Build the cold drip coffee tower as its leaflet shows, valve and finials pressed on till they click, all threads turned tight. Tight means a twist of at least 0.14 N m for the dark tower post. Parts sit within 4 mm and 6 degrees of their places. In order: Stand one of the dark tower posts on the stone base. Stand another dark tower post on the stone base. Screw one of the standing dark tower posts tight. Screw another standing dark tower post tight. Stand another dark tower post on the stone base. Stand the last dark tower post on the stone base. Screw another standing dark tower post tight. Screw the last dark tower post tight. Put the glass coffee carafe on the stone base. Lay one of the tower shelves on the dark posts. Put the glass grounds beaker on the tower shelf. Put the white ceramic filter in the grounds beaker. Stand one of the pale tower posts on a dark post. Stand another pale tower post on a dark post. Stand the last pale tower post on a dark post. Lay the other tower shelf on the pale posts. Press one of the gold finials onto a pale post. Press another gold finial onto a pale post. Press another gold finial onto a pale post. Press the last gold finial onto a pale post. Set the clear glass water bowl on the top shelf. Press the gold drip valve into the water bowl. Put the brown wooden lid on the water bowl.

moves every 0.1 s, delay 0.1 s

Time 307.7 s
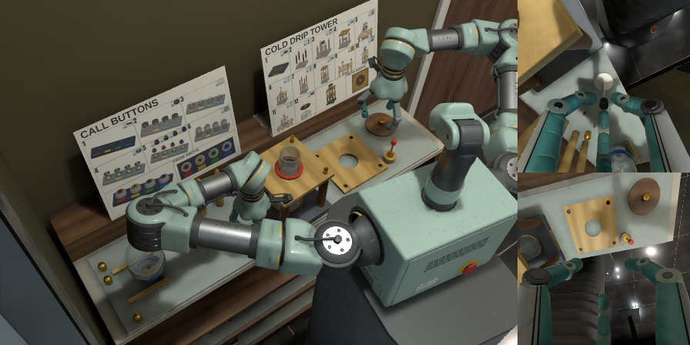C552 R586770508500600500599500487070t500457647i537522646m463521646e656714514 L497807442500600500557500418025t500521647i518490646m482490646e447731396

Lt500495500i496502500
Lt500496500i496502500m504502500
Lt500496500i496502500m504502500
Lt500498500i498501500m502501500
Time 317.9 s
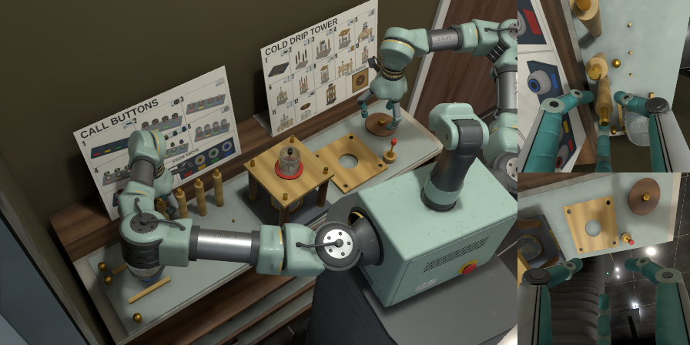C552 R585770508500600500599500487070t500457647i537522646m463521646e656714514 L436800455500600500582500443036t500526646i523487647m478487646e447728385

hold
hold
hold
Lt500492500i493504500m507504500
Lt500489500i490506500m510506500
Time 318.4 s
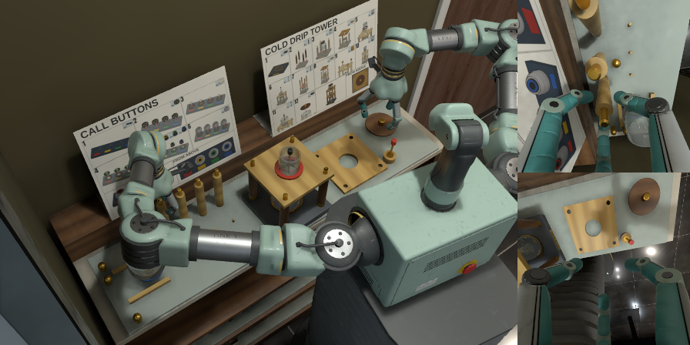C552 R585770508500600500599500487070t500457647i537522646m463521646e656714514 L436800454500600500582500443035t500525646i523487647m478487646e447728385

Lt500489500i490506500m510506500
Lt500493497i490506496m509506496
Lt500484490i478513485m522513485
Lt500475483i468519473m532519473
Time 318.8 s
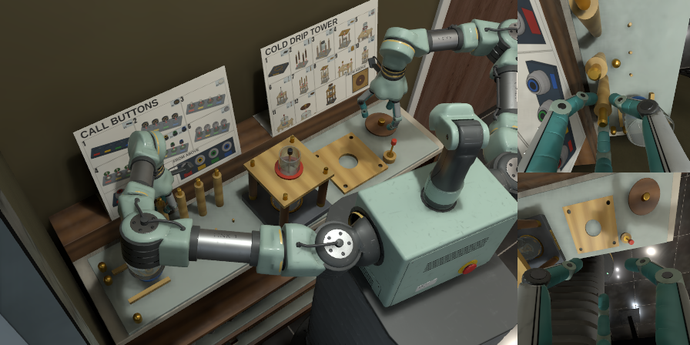C552 R586770508500600500599500487070t500457647i537522646m463521646e656714514 L436800454500600500582500443020t500517647i516491647m484491647e447728385

Li470517476m531517476
Lt500473483i468518473m533518473
L502489500i467518473m533519472
L502476500
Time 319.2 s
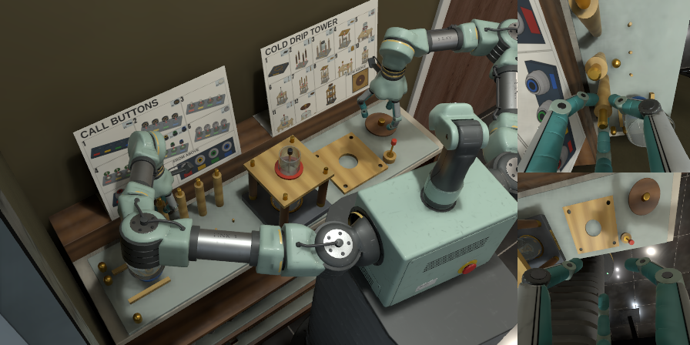C552 R585770508500600500599500487070t500457647i537522646m463521646e656714514 L436800454500600500582500443018t500516645i515492646m485491646e447728385

L502456500e502482502
L501438499e504472501
L502425499e505468503
L502418499e507465505
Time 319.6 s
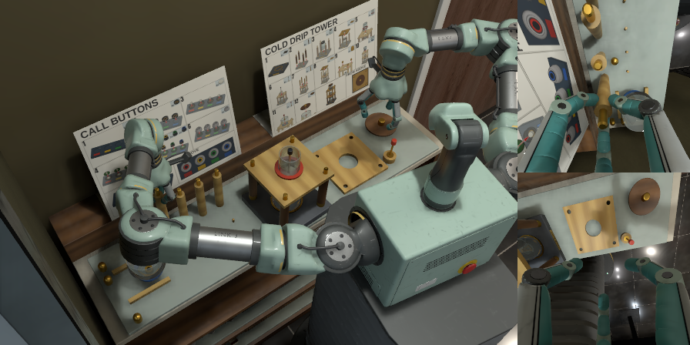C552 R585770508500600500599500487070t500457647i537522646m463521646e656714514 L436787455500600500582500443018t500516645i515492646m485491646e447724385

L507417502e509463509
L514418506
L528426513
L543438521
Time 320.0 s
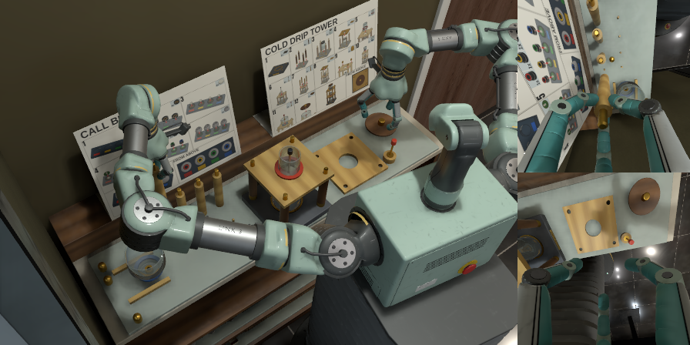C552 R585770508500600500599500487070t500457647i537522646m463521646e656715514 L438761456500600501582500443018t500516645i515492646m485491646e449713386

L557455529
L567472535
L572485537
L574493538
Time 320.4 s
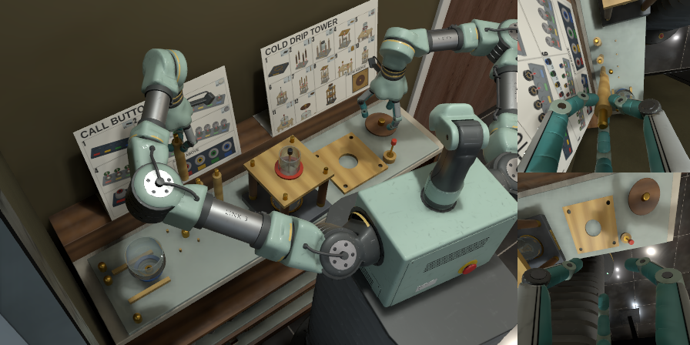C552 R586770508500600500599500487070t500457647i537522646m463521646e656714514 L456747465500600500582500443018t500516645i515492646m485491646e454702394

L575496538
L575497538
L576497538
L575497538
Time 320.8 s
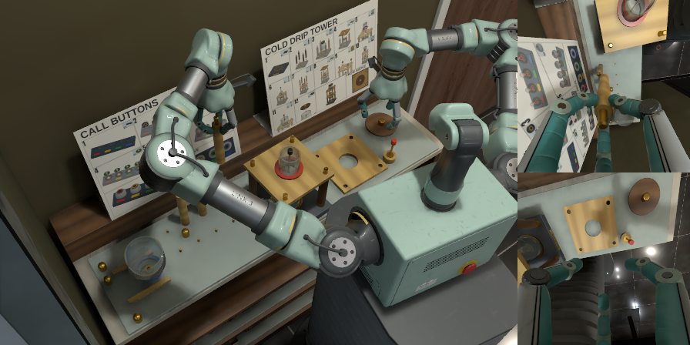C552 R585770508500600500599500487070t500457647i537522646m463521646e655714514 L479746477499600500582500443018t500516645i515492646m485491646e459698409

L575497539
L575497538
L574499538
L573501537
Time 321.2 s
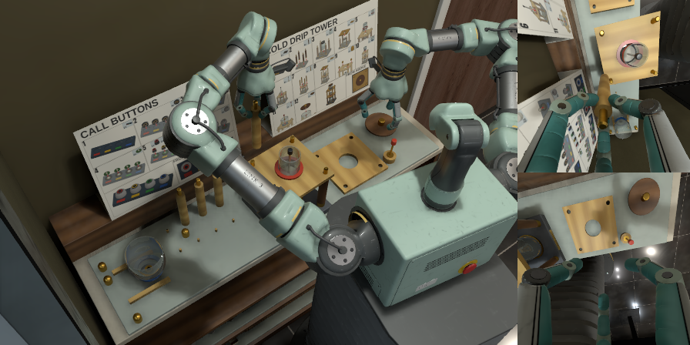C552 R586770508500600500599500487070t500457647i537522646m463521646e656714514 L503745490499600500582500443018t500516645i515492646m485491646e468696426

L564506532
L551512525
L534513516
L518509508
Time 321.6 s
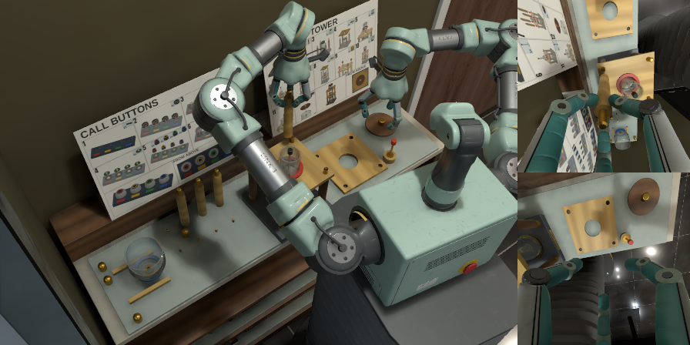C552 R586770508500600500599500487070t500457647i537522646m463521646e656714514 L523748500499600499582500443018t500516645i515492646m485491646e481695442

hold
L501500499
hold
hold
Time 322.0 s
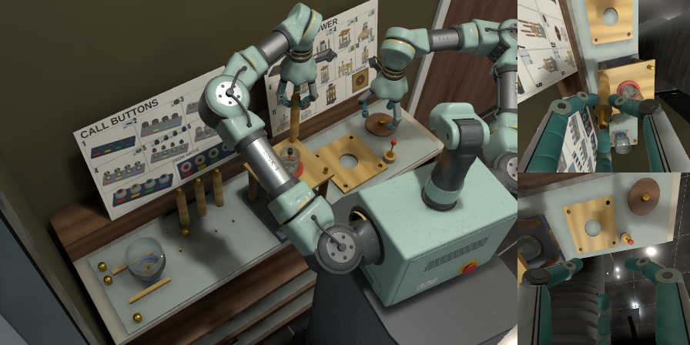C552 R586770508500600500599500487070t500457647i537522646m463521646e656714514 L526750502500600500582500443018t500516645i515492646m485491646e484697446

hold
L500499499
L499499498
L498500498
Lt500474484i466517473m533520472
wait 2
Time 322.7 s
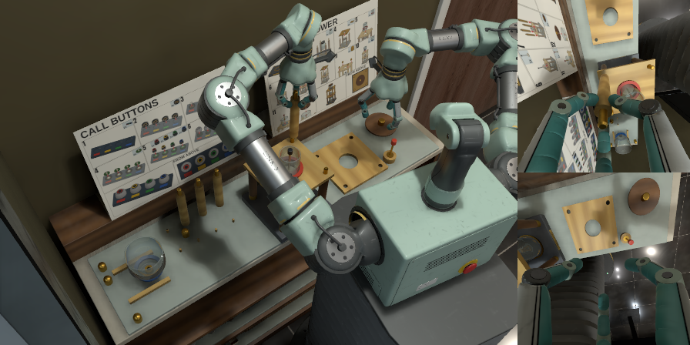C552 R586770508500600500599500487070t500457647i537522646m463521646e656714514 L525750502500600500582500443018t500516645i515492646m485491646e483697445

hold
L500501498501500501500
L501503497501500502500
L501507497
L500510498
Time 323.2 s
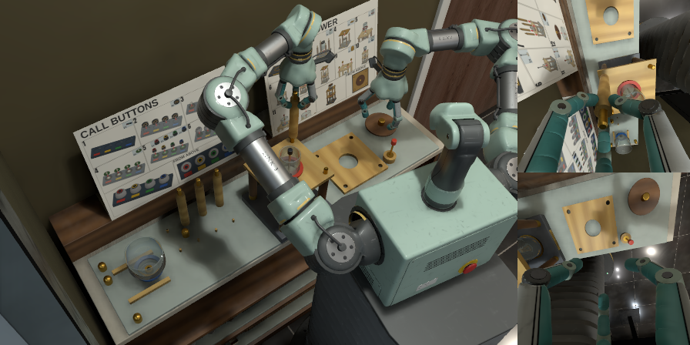C552 R586770508500600500599500487070t500457647i537522646m463521646e656714514 L525751502499600501582501443018t500516645i515491646m485492646e483697445

L500512498
L500513498
L500512498
L500510499
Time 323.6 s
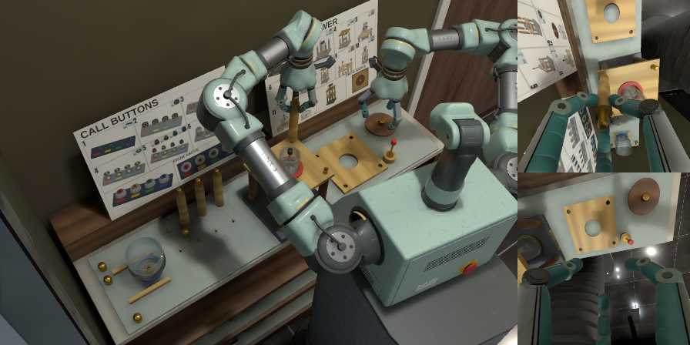C552 R586770508500600500599500487070t500457647i537522646m463521646e656714514 L525755502498600501582502443018t500516645i515491646m485492646e482699446

L500506499
L500503499
hold
hold
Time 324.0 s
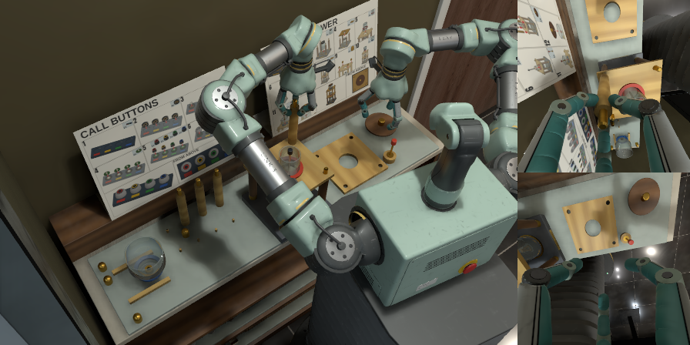C552 R586770508500600500599500487070t500457647i537522646m463521646e656714514 L525757502498600501582502443018t500516645i515491646m485492646e482701446

Lt500486493i481510489m519511488
Lt500501500i499500500m501500500
Lt500502500i501499500m499499500
Lt500502500i502499500m498499500
Lt500503500i503499500m498499500
L500497498t500506500i506497500m495497500
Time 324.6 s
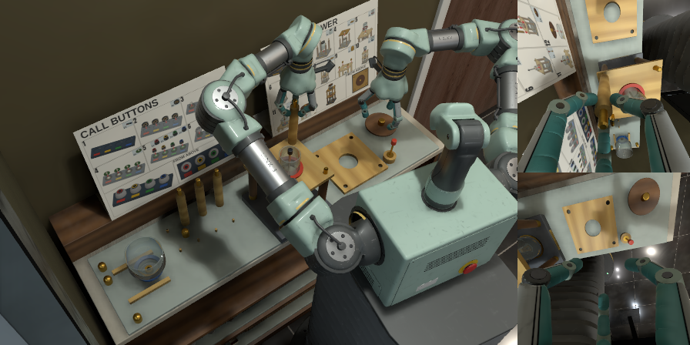C552 R586770508500600500599500487070t500457647i537522646m463521646e656714514 L525758502498600501582502443023t500519646i517490646m482490647e482701446

L500483498t500506501
L498467497
L488454492
L475453485
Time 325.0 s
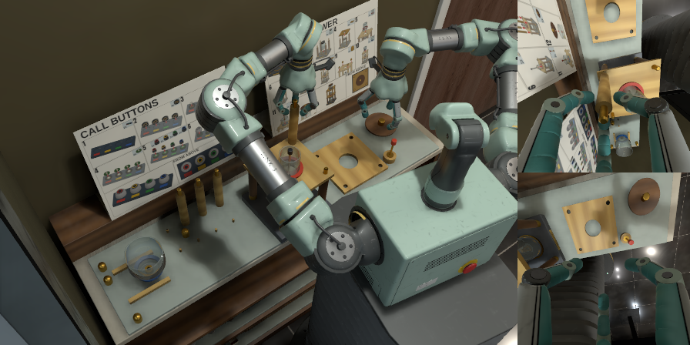C552 R586770508500600500599500487070t500457647i537522646m463521646e656714514 L525754502498600501582502443034t500525646i522488646m478488647e483699446

L457474476
L442501469
L432523464
L429533463
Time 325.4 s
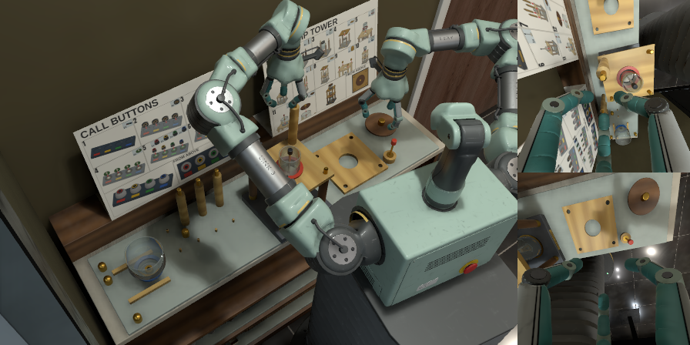C552 R586770508500600500599500487070t500457647i537522646m463521646e656714514 L514744496498600501582502443036t500526647i523487647m477487647e477693436

L429536462500500499500
L430536462
L430536462
L430537462499500500500
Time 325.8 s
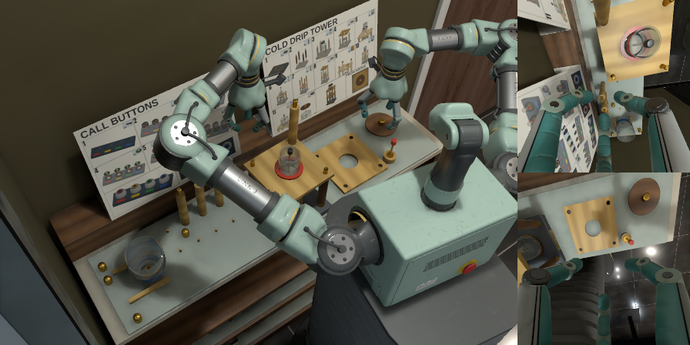C552 R586770508500600500599500487070t500457647i537522646m463521646e656714514 L491755485499600501582502443036t500526647i523487647m477487647e462701420

L430537462499500500500
L430537463
L431537464
L435537465499500500500
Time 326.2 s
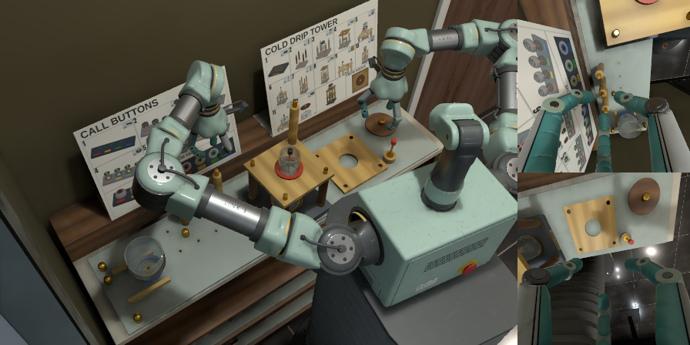C552 R586770508500600500599500487070t500457647i537522646m463521646e656714514 L468767473500600501582501443036t500526647i523487647m477487647e452710404

L449537472
L465534480
L482524489
hold
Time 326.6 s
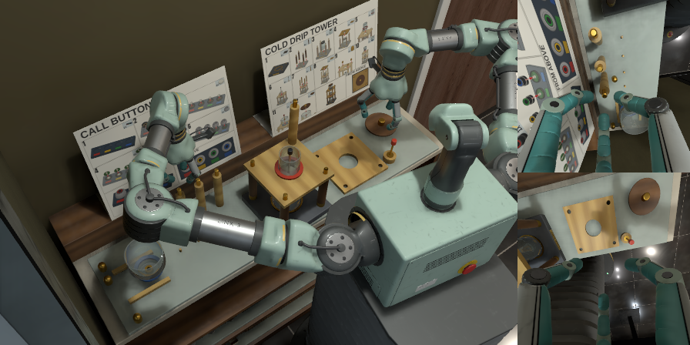C552 R585770508500600500599500487070t500457647i537522646m463521646e656714514 L450780464500600500582500443036t500526647i523487647m477487647e449718393

L498503498
hold
hold
hold
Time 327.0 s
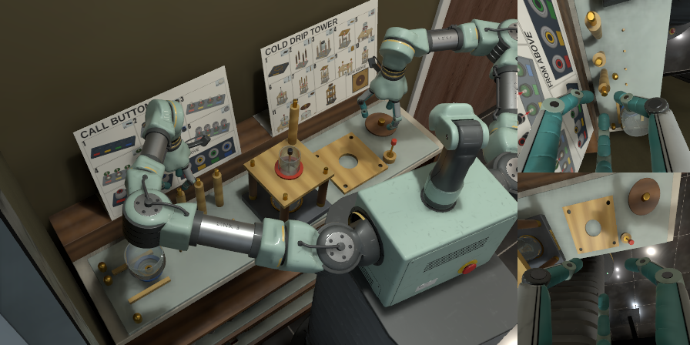C552 R586770508500600500599500487070t500457647i537522646m463521646e656714514 L448783463500600500582500443036t500526647i523487647m477487647e448720392

hold
hold
L503498500
hold
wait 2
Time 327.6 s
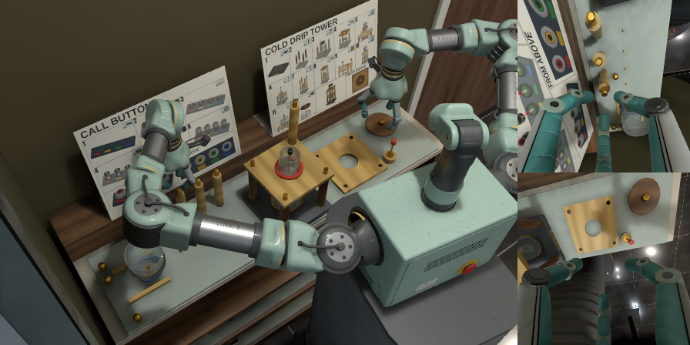C552 R585770508500600500599500487070t500457647i537522646m463521646e656714514 L448783463500600500582500443036t500526647i523487647m477487647e448720392

hold
L502509499
L502520499
L502530499
L501533499
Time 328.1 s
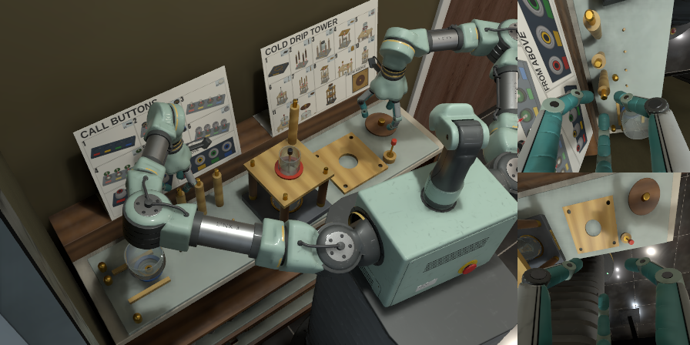C552 R586770508500600500599500487070t500457647i537522646m463521646e656714514 L448787463500600500582500443036t500526647i523487647m477487647e448721392

L501533499
L501530499501500500500
L501521499
L502511499
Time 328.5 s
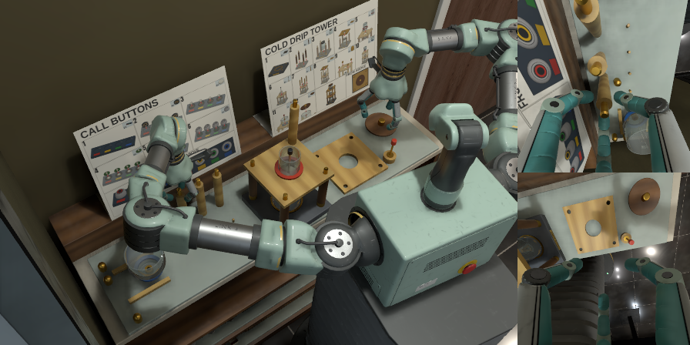C552 R585770508500600500599500487070t500457647i537522646m463521646e656714514 L448798463500600500582500443036t500526647i523487647m477487647e447726393

hold
hold
hold
Lt500496500i496502500m504502500
Lt500488500i490506500m511506500
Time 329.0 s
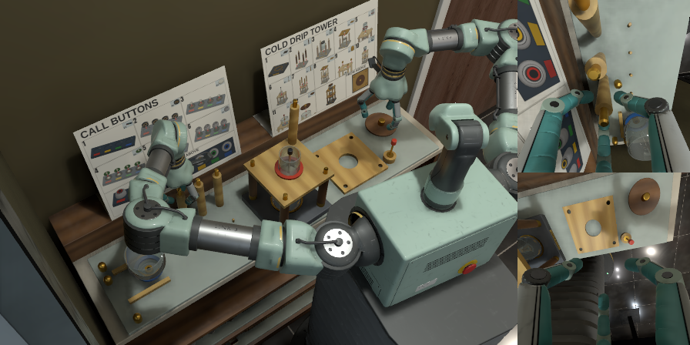C552 R585770508500600500599500487070t500457647i537522646m463521646e656714514 L448800462500600500582500443036t500526647i523487647m477487647e447728393

Lt500488500i490506500
Lt500496499i494503498m506503498
Lt500487492i482510488m518511488
Lt500477485i471517477m529517477
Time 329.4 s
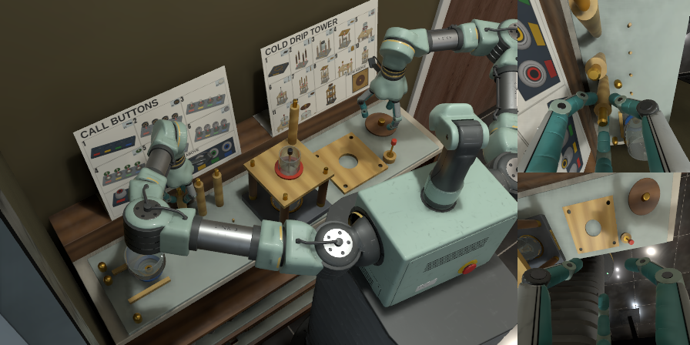C552 R586770508500600500599500487070t500457647i537522646m463521646e656714514 L448800463500600500582500443021t500518648i517491648m483490648e447728393

Lt500474484i469517476m531518475
Lt500473483i468518474m533518473
L501490499i467518474m533519473
L501476499
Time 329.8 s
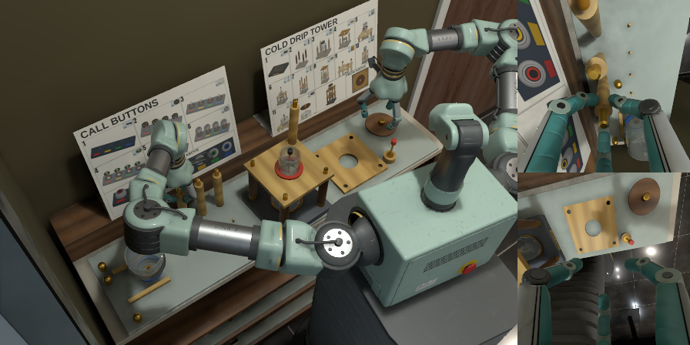C552 R585770508500600500599500487070t500457647i537522646m463521646e656714514 L448800463500600500582500443018t500516646i515492645m485491646e447728393

L501457500
L501439499
L503425499
L505418498
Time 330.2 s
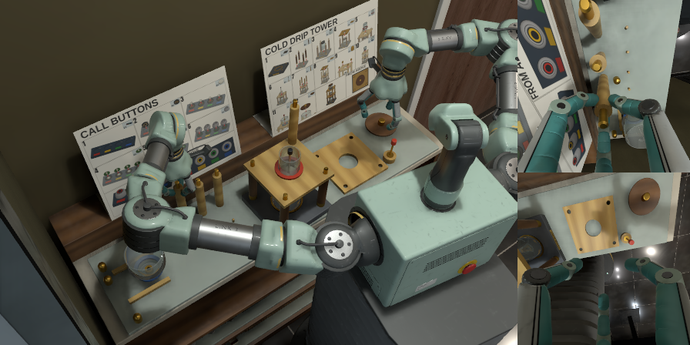C552 R585770508500600500599500487070t500457647i537522646m463521646e656714514 L448790463500600501582500443018t500516645i515492645m485491646e447723392

L517422495
L535433490
L554447485
L567460481
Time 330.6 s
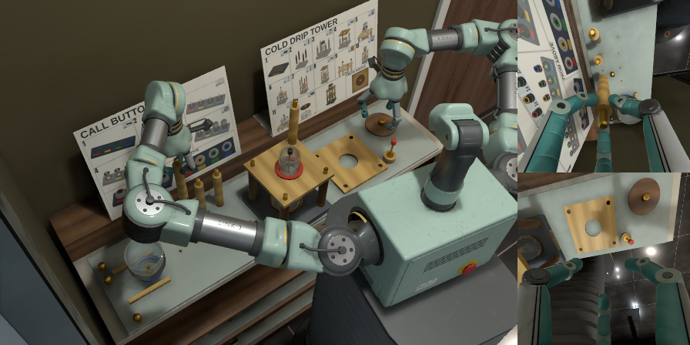C552 R585770508500600500599500487070t500457647i537522646m463521646e656714514 L452765461500600501582500443018t500516645i515492645m485491646e450713390

L574468479
L577472478
L578474478
L579474480
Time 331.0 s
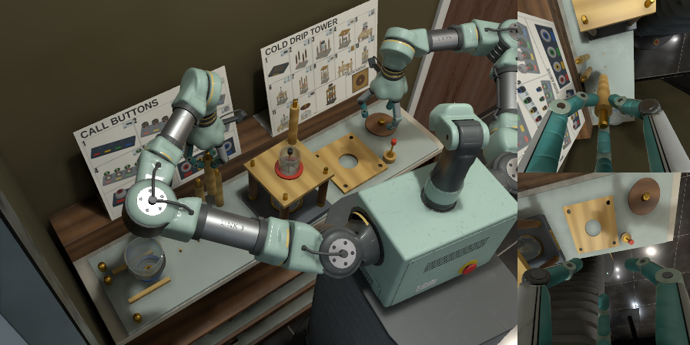C552 R586770508500600500599500487070t500457647i537522646m463521646e656714514 L474754455499600501582501443018t500516645i515492645m485491646e451707390

L579475487
L579474500
L577474514e527468557
L576474526e535466564
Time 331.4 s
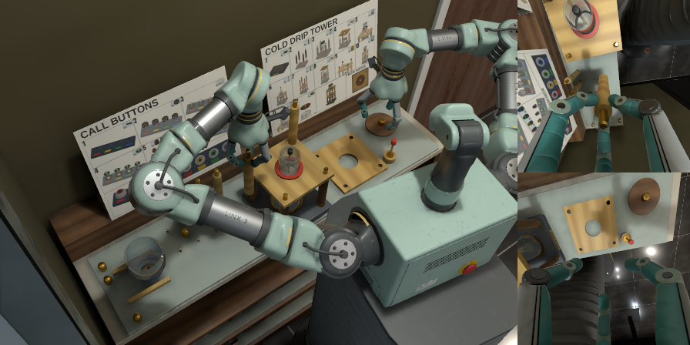C552 R586770508500600500599500487070t500457647i537522646m463521646e655714514 L498746451499600501582501443018t500516645i515492645m485491646e455700397

L574475533
L574475537
L573476537
L572478537
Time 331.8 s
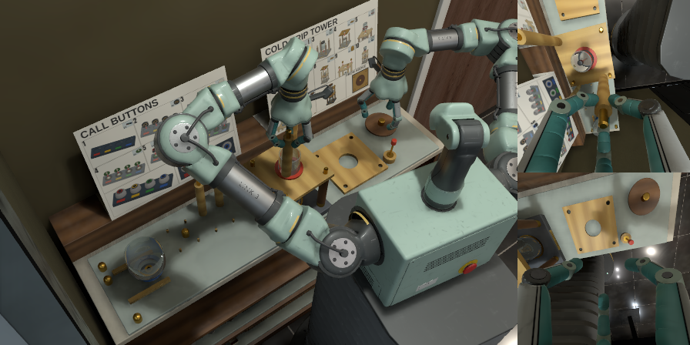C552 R586770508500600500599500487070t500457647i537522646m463521646e655714514 L522738460499600500582501443018t500516645i515492645m485491646e467689418

L564494532
L550521525
L532542516
L515549508
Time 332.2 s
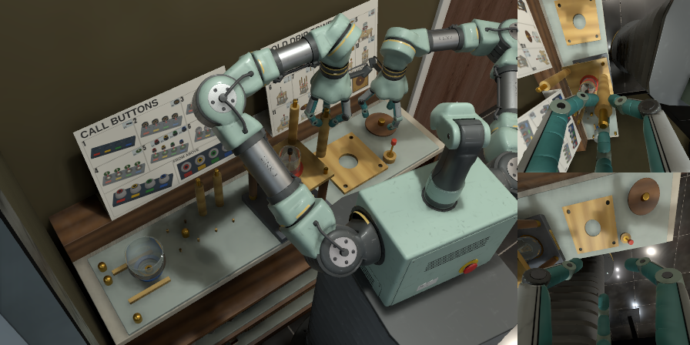C552 R586770508500600500599500487070t500457647i537522646m463521646e655714514 L543735471499600500582501443018t500516645i515492645m485491646e483684435

L505539502501501499500
L500523499
hold
Lm533520472
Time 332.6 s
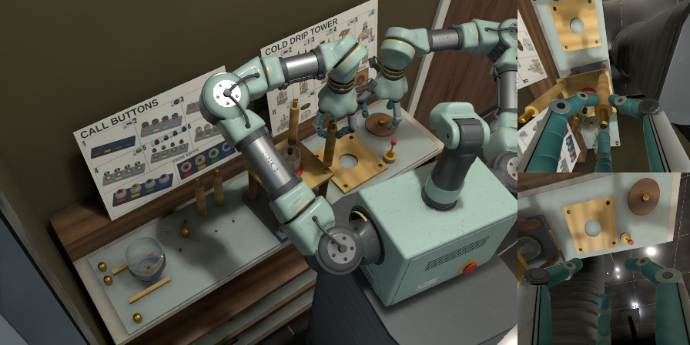C552 R586770508500600500599500487070t500457647i537522646m463521646e656714514 L547749474500600500582500442018t500516645i515492645m485491646e484692442

hold
hold
hold
hold
L499499498
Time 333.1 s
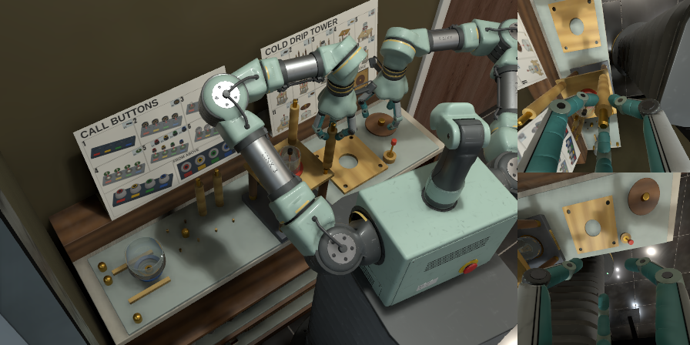C552 R586770508500600500599500487070t500457647i537522646m463521646e656714514 L547750474500600501581500442018t500516645i515492645m485492646e484692443

L499499497
hold
L499499498
hold
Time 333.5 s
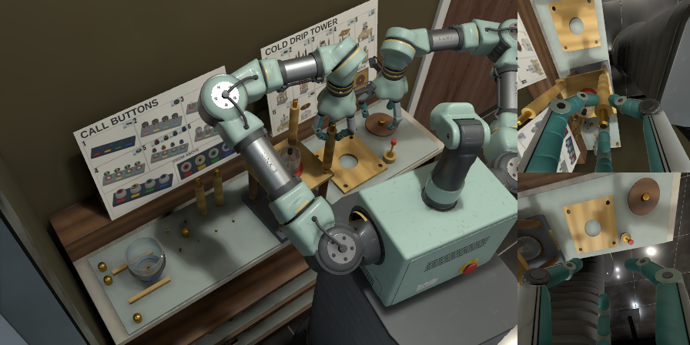C552 R586770508500600500599500487070t500457647i537522646m463521646e656714514 L546750473500600501581500442018t500516645i515492645m485492646e483692442

hold
L500502499499500501500
L500505500
L501509500498500501500
L501511499
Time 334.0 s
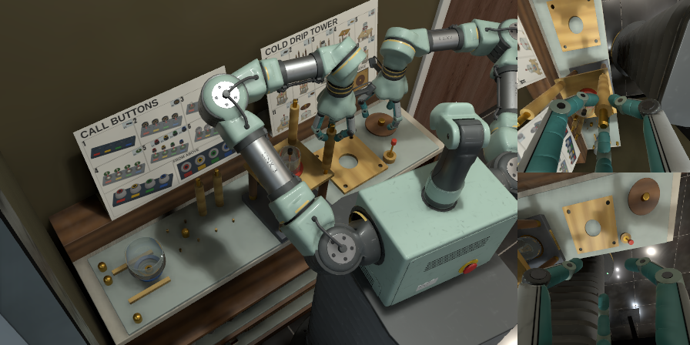C552 R586770508500600500599500487070t500457647i537522646m463521646e656714514 L546751474499600500581500442018t500516645i515492645m485492646e484693443

L500513499
L500513498
L500513498
L500510498
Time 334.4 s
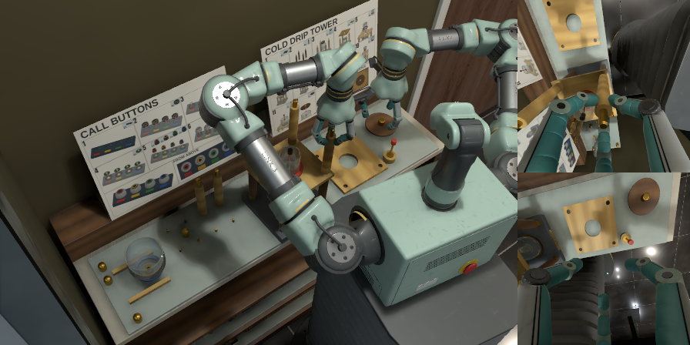C552 R586770508500600500599500487070t500457647i537522646m463521646e656714514 L546755474499600499581500442018t500516645i515492645m485492646e484695444

L500507498
hold
hold
hold
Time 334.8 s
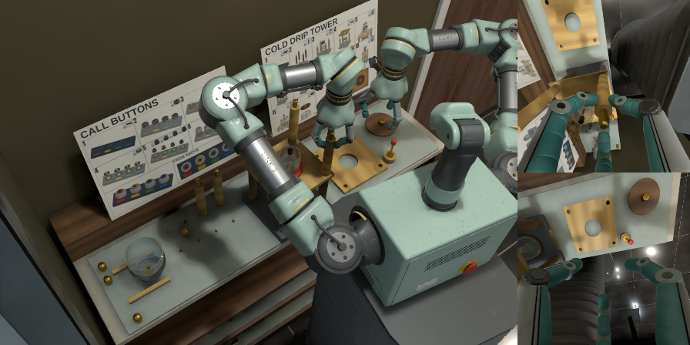C552 R586770508500600500599500487070t500457647i537522646m463521646e656714514 L546757474499600499581500442018t500516645i515492645m485492646e483697445

Lt500480489i474514483m527516481
L499501499500499500500t500493497i490505496m510506495
Lt500501500i501500500m499500500
Lt500502500i502499500m499499500
Lt500503500i502498500m498499500
L500498499t500503500i503498500m497498500
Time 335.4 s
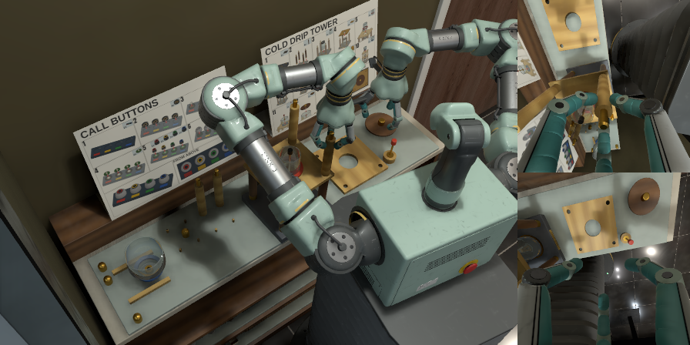C552 R586770508500600500599500487070t500457647i537522646m463521646e656714514 L546758474499600499582500443023t500519646i517491646m483490646e483697445

L500485499t500506500i505497500m495497500
L499470498501501500500
L491454498
L480448497t500502501i501499501
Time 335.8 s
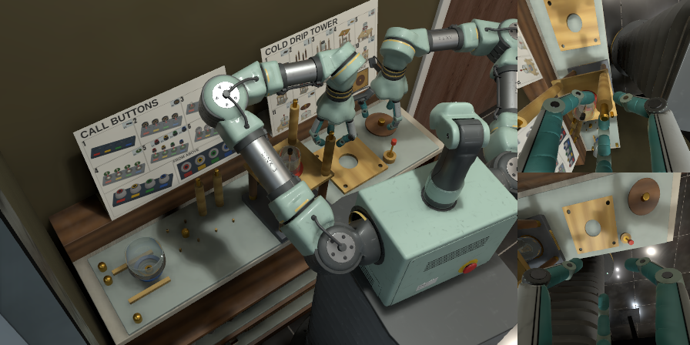C552 R586770508500600500599500487070t500457647i537522646m463521646e656714514 L546753474499600499582500442034t500525646i522488646m478488646e484695444

L461466497500500500500
L444491496
L430514496
L425524495
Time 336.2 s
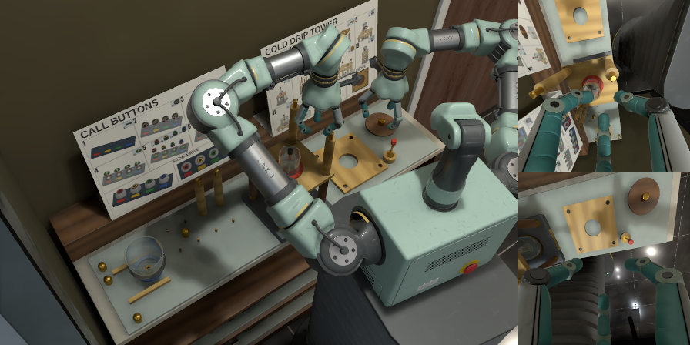C552 R586770508500600500599500487070t500457647i537522646m463521646e656714514 L534743473499600499582500442036t500526647i522487647m477487646e479689435

L425528495
L426529494
L427530494
L426530495501500500500
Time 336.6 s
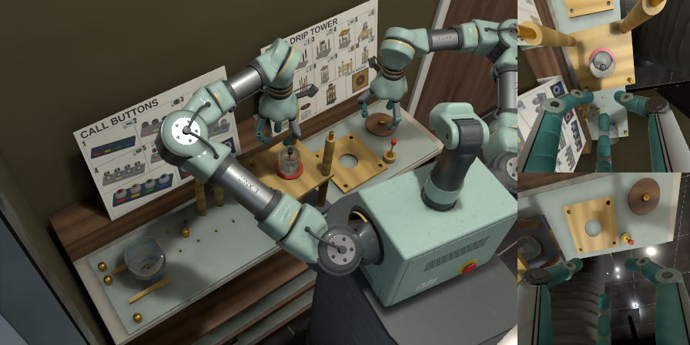C552 R586770508500600500599500487070t500457647i537522646m463521646e656714514 L510752472500600499582500442036t500526647i522487647m477487646e465697422

L426530496
L425530496
L426530495
L427530495
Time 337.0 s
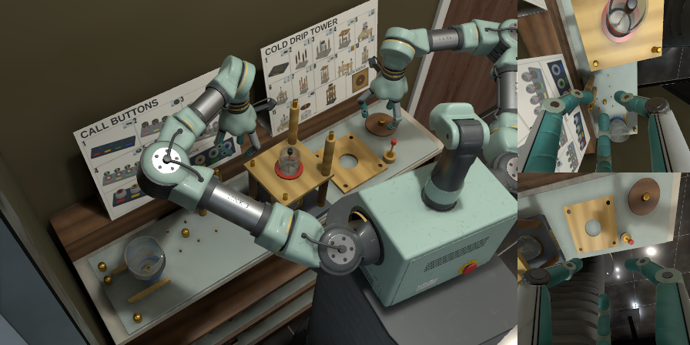C552 R586770508500600500599500487070t500457647i537522646m463521646e656714514 L486762472500600500582500442036t500526647i522487647m477487646e456705409

L433535495
L441540496
L459542497
L475538498
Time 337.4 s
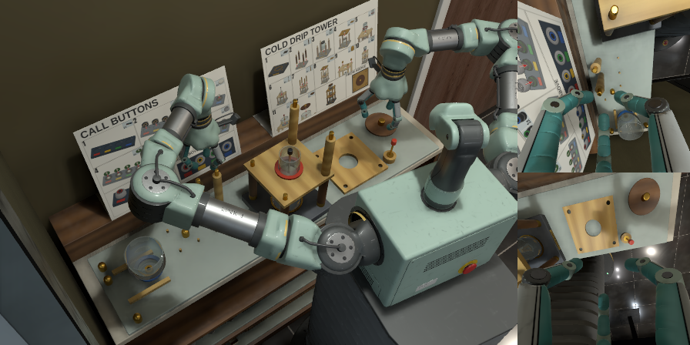C552 R586770508500600500599500487070t500457647i537522646m463521646e656714514 L464774470500600500582499442036t500526647i522487647m477487646e451713402

L490526498
L497513499
hold
hold
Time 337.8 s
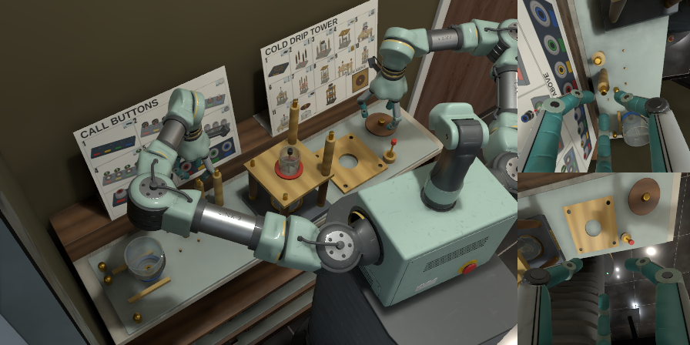C552 R585770508500600500599500487070t500457647i537522646m463521646e656714514 L460783470500600500582500442036t500526647i522487647m477487646e450718400

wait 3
L502499500
L503498500
hold
hold
